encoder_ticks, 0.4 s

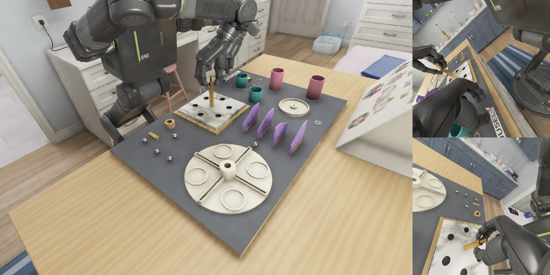R joints 122 1 -109 79 -54 113 7, 416 3 1003, -1 1 -100, -44 -90 0, 17, tips 15 31 124, 24 63 125, 6 62 125, -10 41 61, -21 39 56. L joints 77 70 -63 132 109 -70 -31, 315 205 934, 0 0 -100, 0 100 0, 30, tips 15 -24 124, 24 -70 125, 6 -69 125, -10 -40 66, -21 -39 60. Torso joints 231. Base. Camera 841 -497 1341, -51 55 -66, 76 65 -5
3441,2057,806,2951,1431,3339,2130,17,15,31,124,24,63,125,6,62,125,-10,41,61,-21,39,56,2926,2844,1332,3545,3292,1247,1694,30,15,-24,124,24,-70,125,6,-69,125,-10,-40,66,-21,-39,60,231,0,0,2048

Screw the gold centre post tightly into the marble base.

3484,2132,860,3231,1123,3235,1684,17,15,31,124,24,63,125,6,63,125,-10,40,64,-21,39,57,2927,2843,1332,3544,3290,1247,1695,30,15,-25,125,24,-70,125,6,-69,125,-10,-41,66,-21,-39,60,231,0,0,2048
